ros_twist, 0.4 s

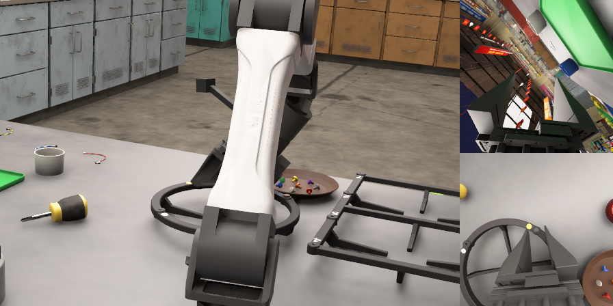R 440 -62 841, -4 55 -83, 99 10 2, 30. L 278 307 897, 96 -20 -18, 5 77 -63, 75. Camera -527 -570 1199, 87 41 -28, 45 -89 7

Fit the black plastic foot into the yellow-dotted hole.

right_twist: {linear: {x: -0.014, y: -0.001, z: 0.042}, angular: {x: 0.01, y: 0.04, z: 0.00}}
right_gripper: {position: 0.030}
left_twist: {linear: {x: 0.000, y: 0.000, z: 0.000}, angular: {x: 0.00, y: 0.00, z: 0.00}}
left_gripper: {position: 0.075}
